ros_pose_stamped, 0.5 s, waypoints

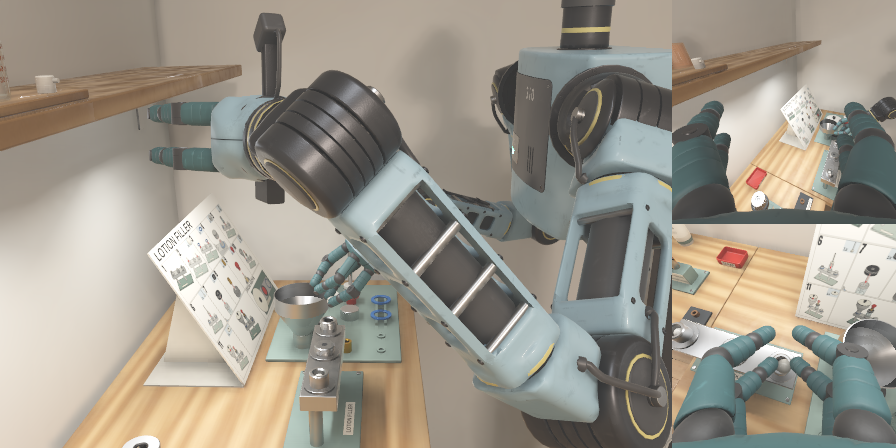R 422 -109 189, 72 23 -66, 30 -95 1, 15, tips 19 -16 131, 19 16 131, -19 14 131, -19 -14 131. L 461 310 532, 48 -87 -10, -87 -48 -9, 112, tips 19 66 131, 19 -66 131, -19 -66 131, -19 66 131. Base. Camera 323 864 619, 8 -95 -30, -100 -7 -3
right_pose: {position: {x: 0.4222, y: -0.1089, z: 0.1888}, orientation: {x: -0.900, y: -0.141, z: -0.407, w: 0.061}}
right_gripper: {position: 0.0149}
right_thumb: {thumb_x: 0.0186, thumb_y: -0.0156, thumb_z: 0.1310}
right_index: {index_x: 0.0186, index_y: 0.0155, index_z: 0.1311}
right_middle: {middle_x: -0.0186, middle_y: 0.0139, middle_z: 0.1311}
right_ring: {ring_x: -0.0186, ring_y: -0.0140, ring_z: 0.1311}
left_pose: {position: {x: 0.4614, y: 0.3103, z: 0.5320}, orientation: {x: 0.622, y: -0.405, z: 0.592, w: 0.313}}
left_gripper: {position: 0.1117}
left_thumb: {thumb_x: 0.0186, thumb_y: 0.0661, thumb_z: 0.1310}
left_index: {index_x: 0.0186, index_y: -0.0661, index_z: 0.1310}
left_middle: {middle_x: -0.0186, middle_y: -0.0661, middle_z: 0.1310}
left_ring: {ring_x: -0.0186, ring_y: 0.0662, ring_z: 0.1310}
base: {forward: 0.0000, left: 0.0000, turn_left: 0.000}

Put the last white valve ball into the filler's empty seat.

right_pose: {position: {x: 0.4270, y: -0.1029, z: 0.1805}, orientation: {x: -0.896, y: -0.160, z: -0.409, w: 0.072}}
right_thumb: {thumb_x: 0.0186, thumb_y: -0.0155, thumb_z: 0.1310}
right_index: {index_x: 0.0186, index_y: 0.0157, index_z: 0.1312}
right_middle: {middle_x: -0.0186, middle_y: 0.0104, middle_z: 0.1300}
right_ring: {ring_x: -0.0186, ring_y: -0.0111, ring_z: 0.1303}
left_pose: {position: {x: 0.4610, y: 0.3098, z: 0.5325}, orientation: {x: 0.622, y: -0.406, z: 0.592, w: 0.312}}
base: {forward: -0.0001, left: 0.0000, turn_left: 0.000}
